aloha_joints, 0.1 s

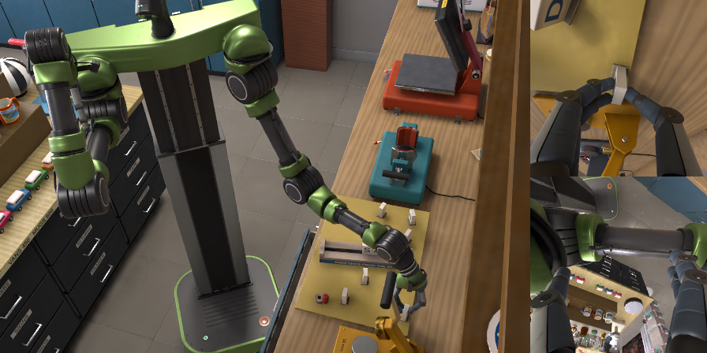R joints 8 91 122 5 107 -5, 230 -250 1618, 0 0 -100, 100 0 0, 126, tips 0 -75 146, 12 74 147, -12 74 147. L joints 30 25 67 -8 -50 -146, 634 517 925, 22 -15 -96, 56 83 0, 11, tips 0 15 146, 12 -12 147, -12 -15 147. Torso joints 749. Base. Camera 1437 -13 2437, -70 12 -70, 26 96 -8
[0.527, 0.434, 1.175, -0.132, -0.877, -2.544, 0.09, 0.000, 0.015, 0.146, 0.012, -0.012, 0.147, -0.012, -0.015, 0.147, 0.140, 1.587, 2.137, 0.093, 1.865, -0.080, 1.00, 0.000, -0.075, 0.146, 0.012, 0.074, 0.147, -0.012, 0.074, 0.147, 0.749, 0.000, 0.000, 0.000]

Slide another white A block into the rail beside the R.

[0.528, 0.428, 1.218, -0.142, -0.917, -2.529, 0.00, 0.000, 0.002, 0.139, 0.012, -0.002, 0.142, -0.012, -0.006, 0.143, 0.140, 1.587, 2.137, 0.094, 1.865, -0.081, 1.00, 0.000, -0.075, 0.146, 0.012, 0.074, 0.147, -0.012, 0.074, 0.147, 0.749, 0.000, 0.000, 0.000]
